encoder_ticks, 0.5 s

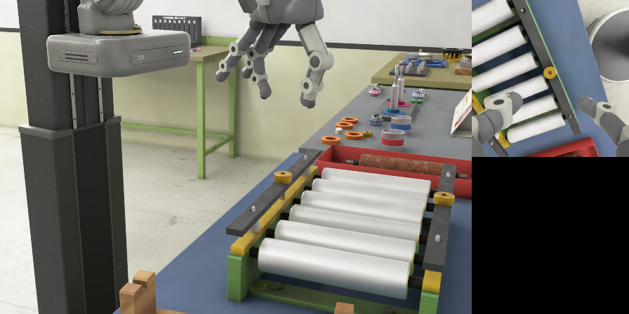R joints -7 27 -28 104 -1 61 151, 569 -139 1087, 0 0 -100, -96 27 0, 70, tips 0 -48 175, 30 125 157, 0 46 177, -30 125 157. Torso joints 859. Base. Camera 995 -951 1248, -52 81 -29, 84 54 1
1963,2356,1725,3235,2042,2747,3764,70,0,-48,175,30,125,157,0,46,177,-30,125,157,859,0,0,2048

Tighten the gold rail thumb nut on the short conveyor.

done
